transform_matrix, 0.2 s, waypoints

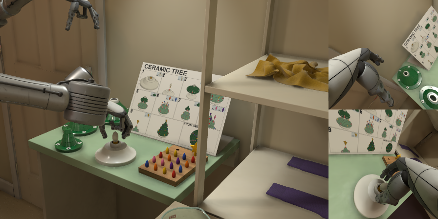R 639 -136 86, 0 1 -100, 89 -46 0, 50, tips 13 18 134, 26 83 135, 7 84 135, -11 43 71. L 697 239 409, 0 0 -100, -100 0 0, 104, tips 9 10 133, 26 -112 135, 6 -113 135, -11 -44 72. Base. Camera 86 -1229 655, 54 76 -36, 82 -57 2
right matrix: 0.460 0.888 0.000 0.639 0.888 -0.460 0.010 -0.136 0.008 -0.004 -1.000 0.086; gripper: 0.050; thumb: 0.013 0.018 0.134; index: 0.026 0.083 0.135; middle: 0.007 0.084 0.135; ring: -0.011 0.043 0.071
left matrix: 0.000 -1.000 -0.003 0.697 -1.000 0.000 -0.001 0.239 0.001 0.003 -1.000 0.409; gripper: 0.104; thumb: 0.009 0.010 0.133; index: 0.026 -0.112 0.135; middle: 0.006 -0.113 0.135; ring: -0.011 -0.044 0.072
base: 0.000 0.000 0.000

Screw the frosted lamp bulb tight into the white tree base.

right matrix: 0.460 0.888 0.000 0.637 0.888 -0.460 0.009 -0.140 0.008 -0.004 -1.000 0.085; gripper: 0.049; thumb: 0.014 0.018 0.134; index: 0.026 0.084 0.135
left matrix: 0.000 -1.000 -0.002 0.697 -1.000 0.000 -0.001 0.239 0.001 0.002 -1.000 0.409
